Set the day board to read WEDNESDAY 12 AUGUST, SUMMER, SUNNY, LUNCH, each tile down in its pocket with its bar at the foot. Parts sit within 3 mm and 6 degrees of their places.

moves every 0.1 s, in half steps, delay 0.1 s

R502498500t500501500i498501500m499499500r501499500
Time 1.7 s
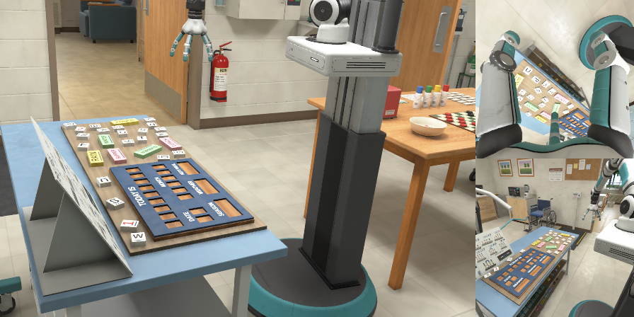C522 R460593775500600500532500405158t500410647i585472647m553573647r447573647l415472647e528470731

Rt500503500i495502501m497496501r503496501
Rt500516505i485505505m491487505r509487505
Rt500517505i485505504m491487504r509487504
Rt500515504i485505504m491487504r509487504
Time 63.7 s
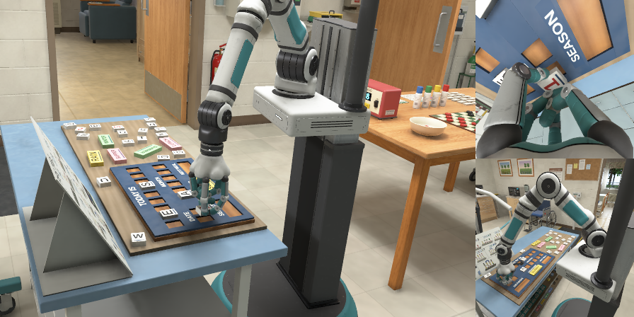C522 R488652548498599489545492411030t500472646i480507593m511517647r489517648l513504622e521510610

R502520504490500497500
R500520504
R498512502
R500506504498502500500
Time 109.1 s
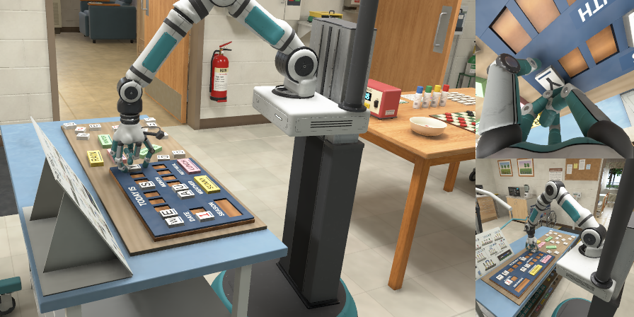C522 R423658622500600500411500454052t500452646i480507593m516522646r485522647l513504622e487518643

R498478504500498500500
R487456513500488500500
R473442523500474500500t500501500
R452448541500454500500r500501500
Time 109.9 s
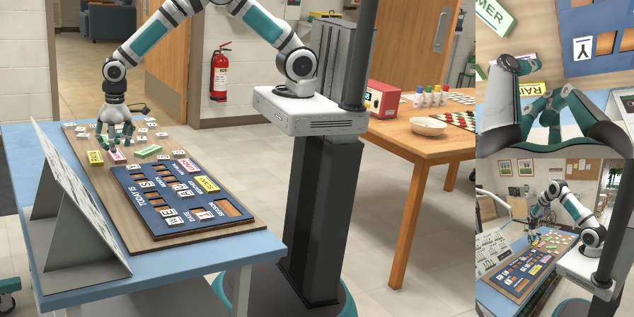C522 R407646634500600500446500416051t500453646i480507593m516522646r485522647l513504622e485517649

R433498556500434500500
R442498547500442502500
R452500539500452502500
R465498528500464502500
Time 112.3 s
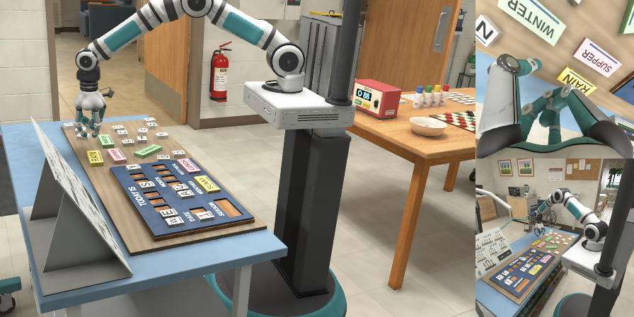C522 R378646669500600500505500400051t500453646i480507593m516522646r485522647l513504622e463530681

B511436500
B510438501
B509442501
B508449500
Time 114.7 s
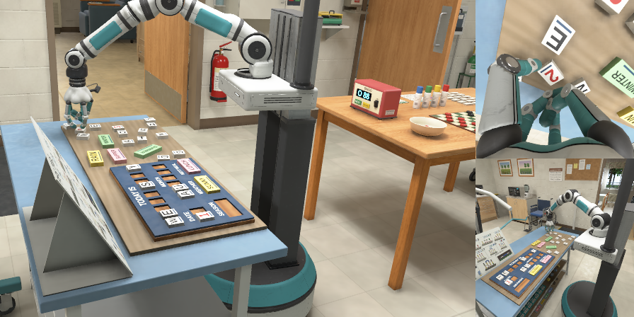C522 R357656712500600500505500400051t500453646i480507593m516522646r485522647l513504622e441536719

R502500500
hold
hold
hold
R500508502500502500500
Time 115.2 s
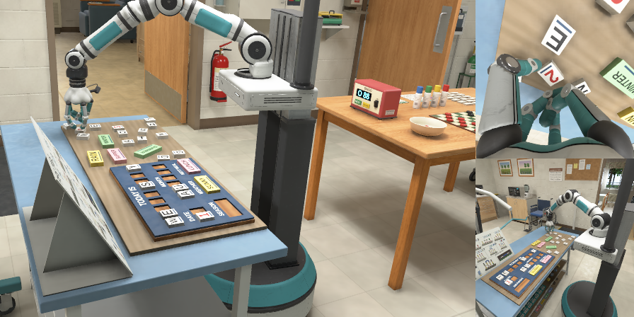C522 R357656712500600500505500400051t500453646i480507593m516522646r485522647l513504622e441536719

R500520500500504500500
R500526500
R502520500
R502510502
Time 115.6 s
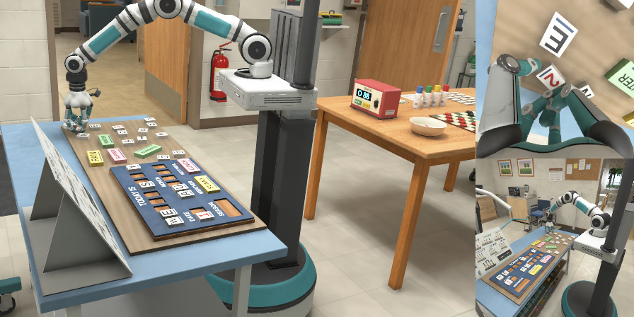C522 R356660712501600500504500400051t500453646i480507593m516522646r485522647l513504622e440538719

R502502502
hold
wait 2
Rt500509500m498497500r502496500
hold
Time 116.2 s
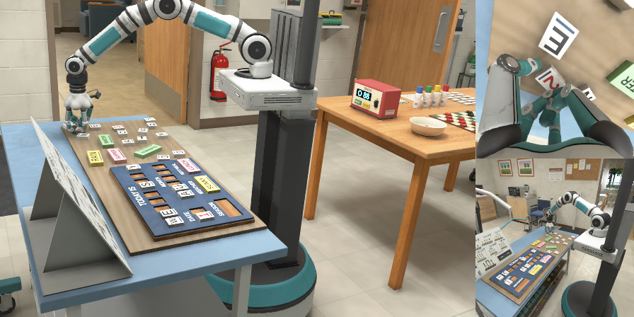C522 R356661712500600500504500400051t500454646i480507593m516522646r485522647l513504622e439539719

Rt500508500m498497500
Rm498497500r503497500
Rm497497500r503496500
Rt500503500m497497500
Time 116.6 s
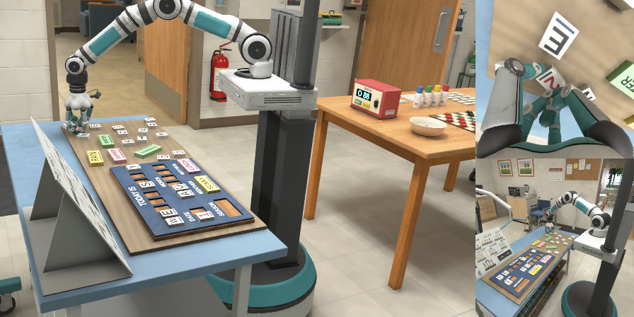C522 R356661712500600500504500400039t500462647i480507593m513518647r487518647l513504622e439539719

Rt500506499m498497500r502496500
Rt500508498m498496500r503495499
Rt500509497r503494498
Rt500510496m499494499r504492496
Rm498492497r503492496
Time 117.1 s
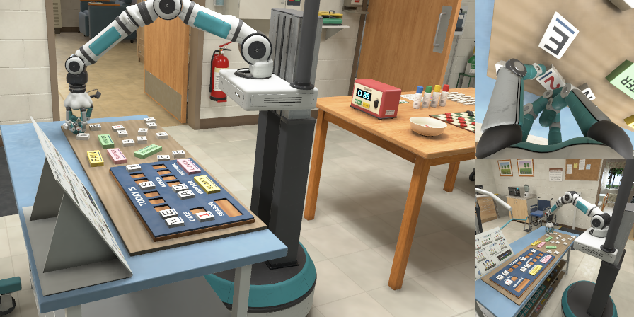C522 R356661712500600500504500400036t500464647i480507593m512518648r489517648l513504622e439539719

hold
R502498500
R502488500
R506474496
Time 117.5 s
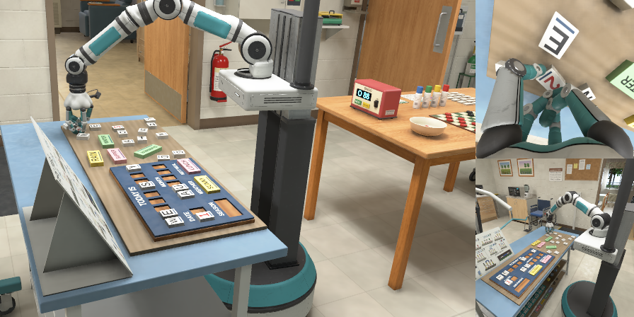C522 R356661712500600500504500400036t500463646i480507593m512517648r489517648l513504622e439539719

R519452477500506502500
R540440454500510502500
R560450427500516502500
R579472406500520502500
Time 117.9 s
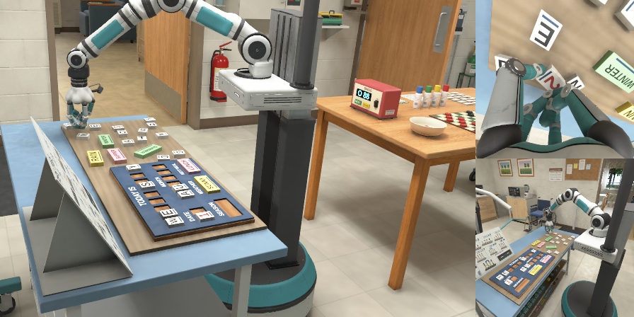C522 R360653707499600500500500400036t500463646i480507593m512517648r489517648l513504622e444531716

R586488395500522502500
R586496395500522500500
R586498395500522500500
R588498395500522502500
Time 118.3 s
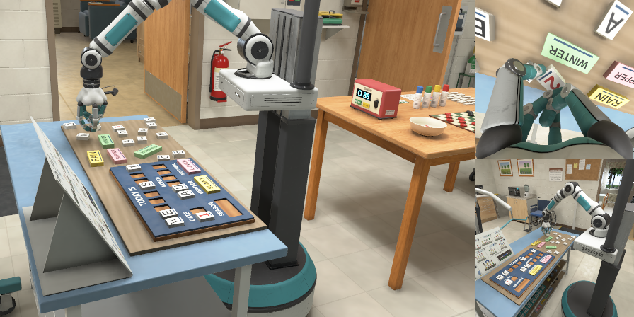C522 R380649683498600501482501402036t500463646i480507593m512517648r489517648l513504622e455518703

R588498395500522502500
R586498395498524502500
R586498395498524502500
R587498397498522500500
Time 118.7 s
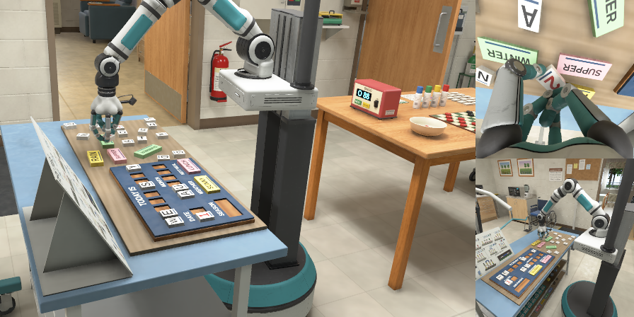C522 R396649662496600502468500405036t500463646i480507593m512517648r489517648l513504622e462514695

R587498397498522500500
R586498395498524502500
R586498395500524502500
R586498395500522502500
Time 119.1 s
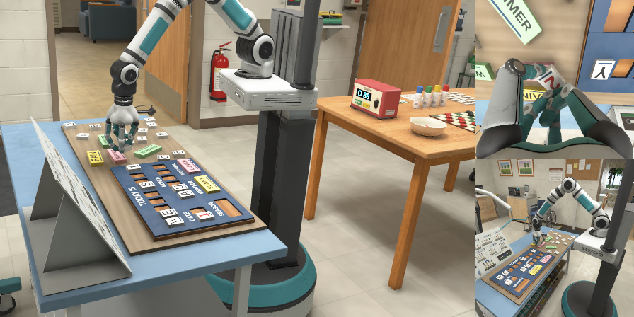C522 R414649640495600502452499412036t500463646i480507593m512517648r489517648l513504622e471513684

R587498397498522502500
R587498397498522502500
R587498397498522502500
R586498395498524502500
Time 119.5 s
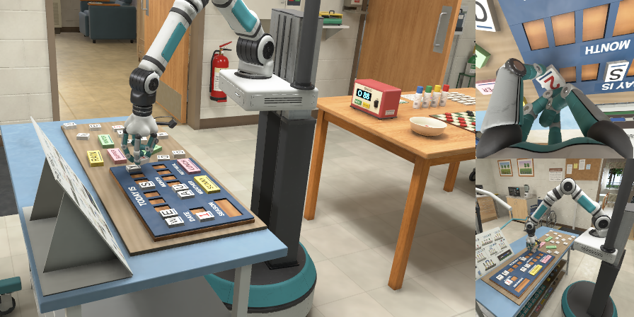C522 R433649617493600504439499421036t500463646i480507593m512517648r489517648l513504622e481514672

R586496395496524502500
R586498395496522502500
R586498395498522502500
R587498397498522502500
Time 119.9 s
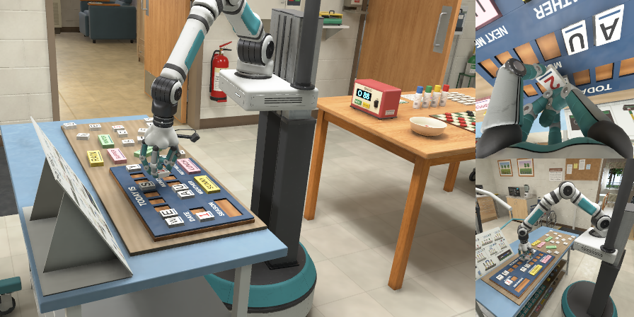C522 R451649594492600504426496433036t500463646i480507593m512517648r489517648l513504622e490520661

R585498399498522502500
R581498403498520502500
R571498414498518502500
R560498429496516502500
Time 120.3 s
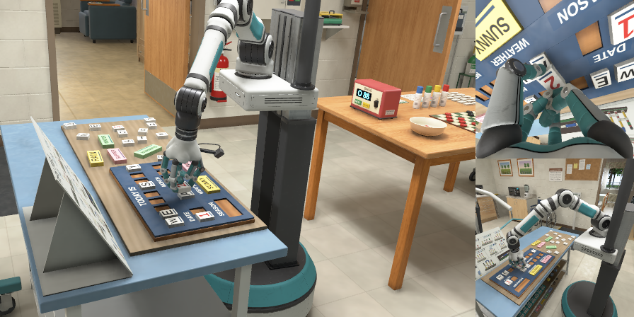C522 R471649569490599505415494447036t500463646i480507593m512517648r489517648l513504622e501533649

R545504449496512502500
R530512466498508500500
R517512481
R508508492498502500500
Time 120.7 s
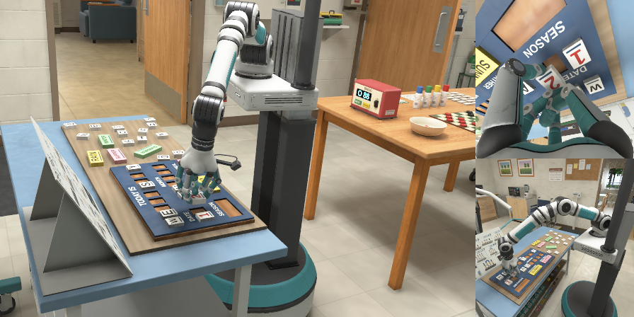C522 R479651559490599505411493454036t500463646i480507593m512517648r489517648l513504622e504541644

R504502500
hold
hold
hold
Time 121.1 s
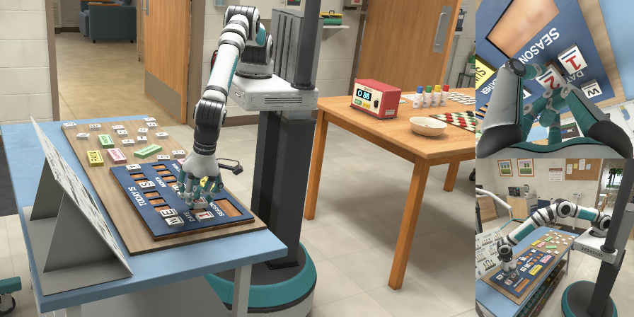C522 R480652558490599505411493455036t500463646i480507593m512517648r489517648l513504622e504542644

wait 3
R500496502
hold
R500496504
hold
hold
R502510504496500504500
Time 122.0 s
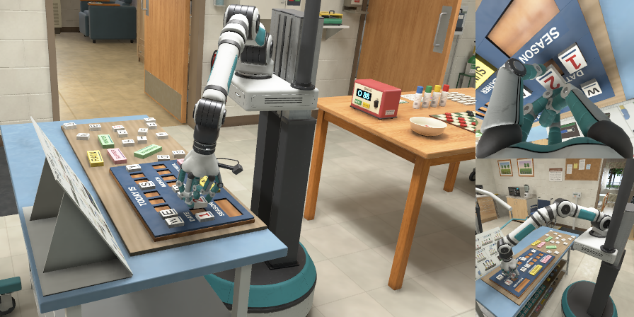C522 R480652558490599504411493455036t500463646i480507593m512517648r489517648l513504622e504541644

R502520506494498506500
R502520506
R502510504
R504506502
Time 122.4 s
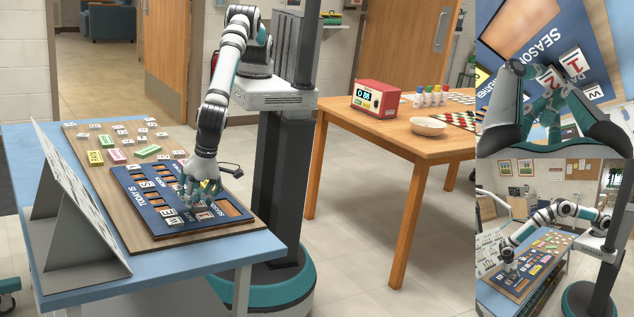C522 R480656559487599502412489454036t500463646i480507593m512517648r489517648l513504622e505541644

R506502502498500498500
R502502502496500492500
R498500504493500486500
R496502504497500484500t500500501m499497498r500497498
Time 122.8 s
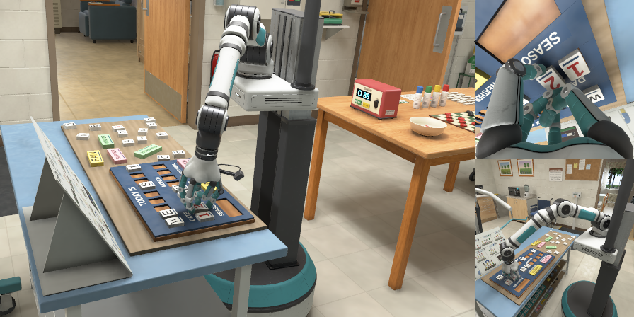C522 R480657558490600500411492454036t500464646i480507593m512517648r489517648l513504622e504541644

R496502502501500484500
R496502502t500501500m499496498r499496498
R500500502500500496500t500504498m498495497r500494497
R502500504t500507497m498494497r502494497
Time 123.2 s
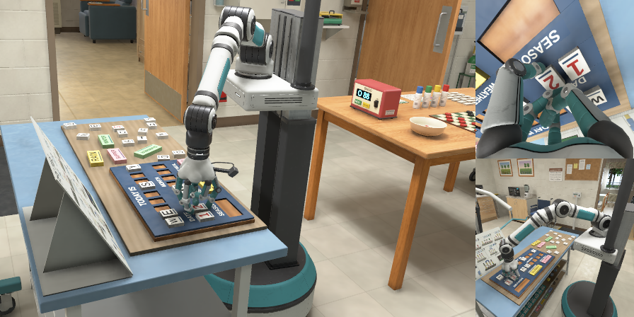C522 R480658558499600500411499455037t500461648i480507593m511516647r488516647l513504622e501543644

Rt500509497m497494497r503493497
hold
Rt500503500m500499500r501499500
Rt500491500m502503500r498504500
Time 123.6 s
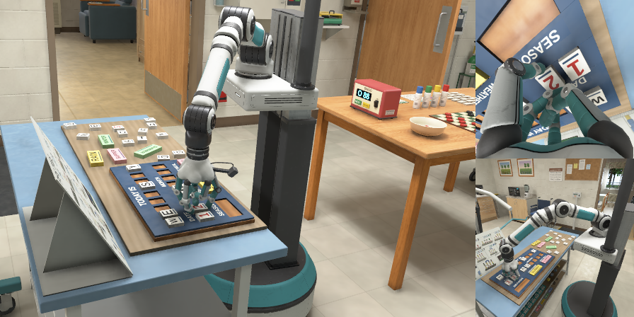C522 R480658558500600500411500455035t500462647i480507593m511515647r488515647l513504622e501543644

Rm503503500
Rt500492499m503503500r497503500
Rt500491499m503503500r497503500
Rt500494499m503503499r497503500
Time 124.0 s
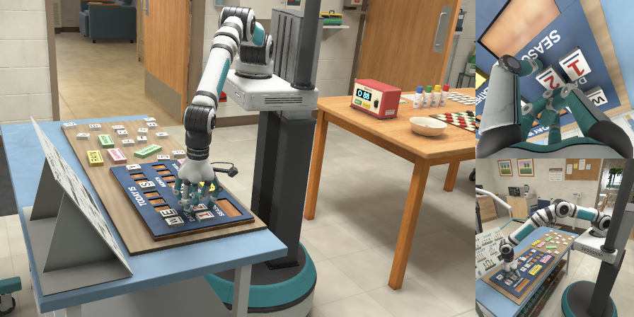C522 R480658559500600500411500455046t500453646i480507593m513518647r487519647l513504622e501543644

Rt500500501m502503499r496503500
Rt500504501m501502500r498501500
Rt500505501m500500501r500500501
Rt500505500r501499500
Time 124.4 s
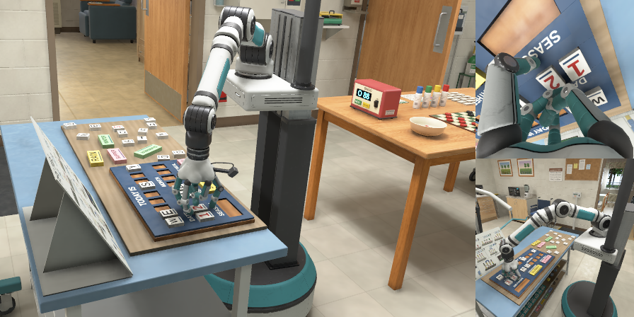C522 R480658559500600500411500454052t500451647i480507593m516521646r483521646l513504622e501543644

Rt500506499
Rt500503500m499499500r502499500
Rt500501500r501499500
Rt500498500m499499500
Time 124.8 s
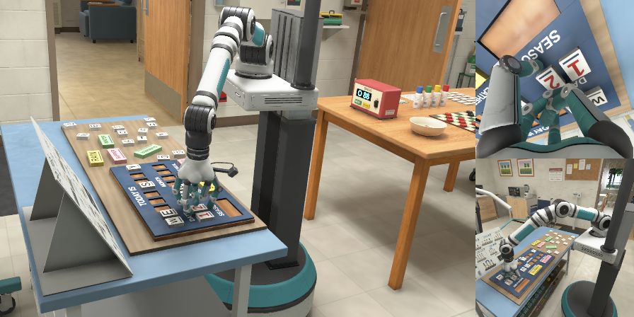C522 R480658559500600500411500455047t500456647i480507593m515520647r485520647l513504622e501543644

R500496502t500496500m499500500
R500486504t500495500
R500474508500504500500t500498500m500501500r500501500
R494452530500514500500m501501500
R485438557500524500500t500501500
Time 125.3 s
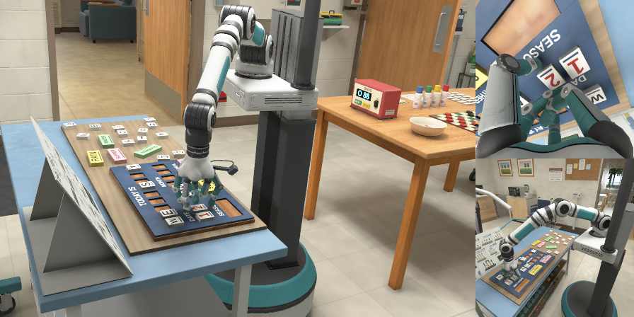C522 R480656559500600500410500455049t500452647i480507593m514520647r485520647l513504622e501541645

R473446592500538500500
R466468616500550500500
R463486628502556500500r499501500
R463494632502558500500
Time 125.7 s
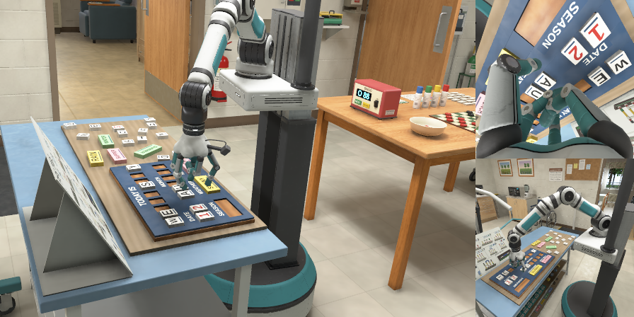C522 R474646576500600499402500480050t500453647i480507593m515521647r485521647l513504622e499523656

R463498632500558500500
R463498632500558500500
R461498632502558500500
R461498632502558500500
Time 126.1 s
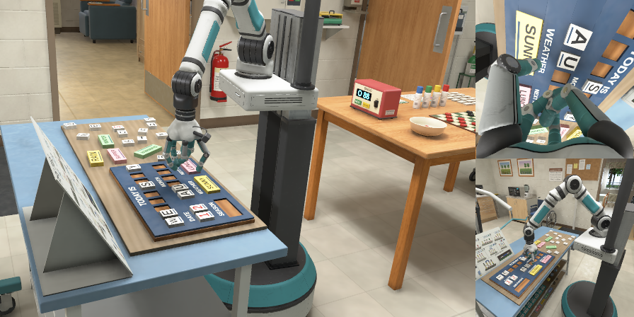C522 R465645608500600499404500529051t500453647i480507593m515521647r484521647l513504622e495507673

R463498630502558500500
R463498630502558500500
R463498632502558500500
R463498632500556502500
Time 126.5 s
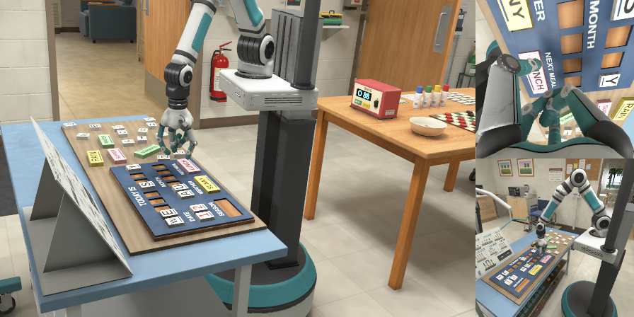C522 R458645632500600500422500562051t500453647i480507593m515521647r484522647l513504622e492501683

R461498630500556502500
R461498630502558500500
R461500632502558500500
R461500632502558500500
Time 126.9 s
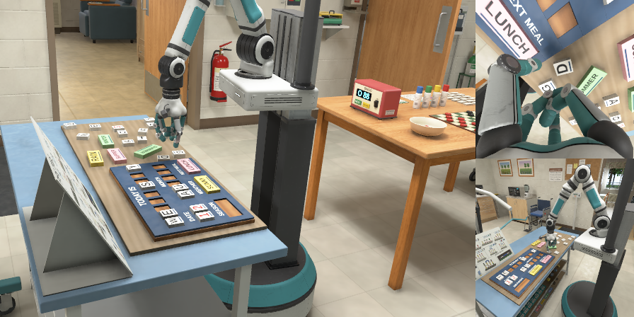C522 R450645660501600499455501589051t500453647i480507593m515521647r484522647l513504622e489496696

R463498632502556500500
R461498630502556502500
R461498630502558502500
R461498630502558502500
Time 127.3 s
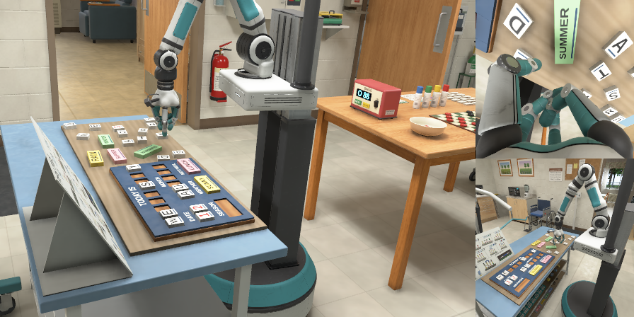C522 R440646691500600499501501600051t500453647i480507593m515521647r484522647l513504622e485493712

R461498632502558500500
R459498632502558500500
R459498632502556500500
R459500632502556500500
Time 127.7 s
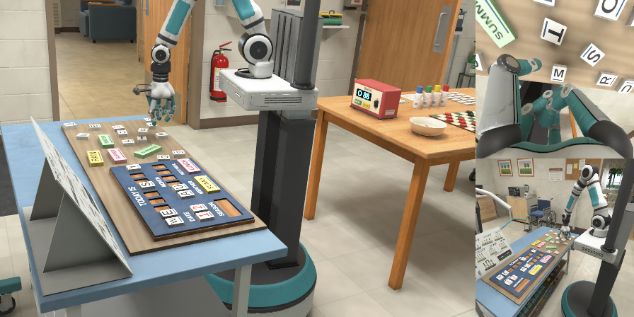C522 R433645715501600499538501592051t500453647i480507593m515521647r484522647l513504622e482494721

R461500628502556500500
R463498622502554502500
R466498610504546502500
R471498592504538500500
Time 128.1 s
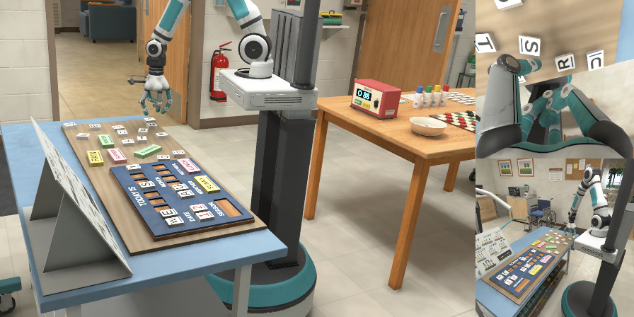C522 R425645742500600499572501569051t500453647i480507593m515521647r484522647l513504622e478496733

R478498567502528500500
R485498547502520500500
R493500526502512500500
R497498512
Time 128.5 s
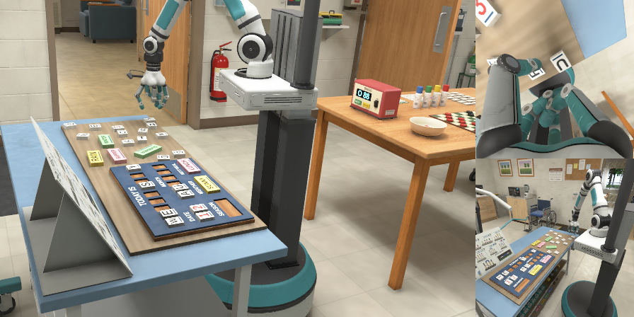C522 R420645758501600500587500550051t500453647i480507593m515521647r484522647l513504622e475499741

R498498504
hold
hold
hold
hold
